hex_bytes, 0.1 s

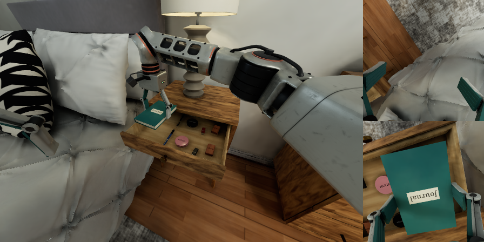R -111 317 464, 0 100 0, -88 0 47, 109. L -305 182 110, 0 100 0, -92 0 -38, 144. Camera 452, 0 62 78, 100 0 0

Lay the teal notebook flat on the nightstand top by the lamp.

78778F80280D8198E04B4800800800800800800000
